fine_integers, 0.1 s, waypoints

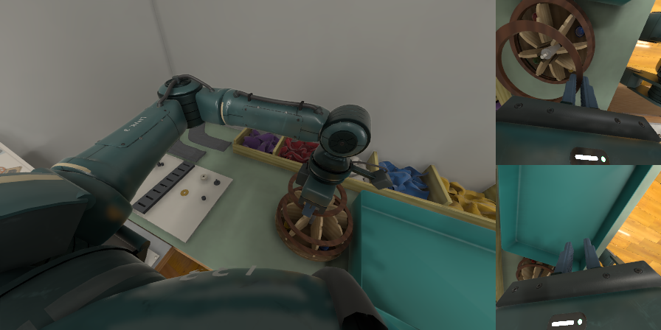R 349 -343 1032, 0 0 -100, -81 -59 -1, 21. L 358 1 986, 0 0 -100, -99 11 0, 10. Base. Head 26 43. Camera 104 36 1324, 66 32 -68, 44 -90 0
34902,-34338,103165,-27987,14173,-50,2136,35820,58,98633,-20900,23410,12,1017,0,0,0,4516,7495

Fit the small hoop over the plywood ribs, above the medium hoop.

34895,-34322,103173,-27992,14173,-41,2136,35899,-2295,94707,-20952,23372,-84,0,-44,-52,-4,4500,7468
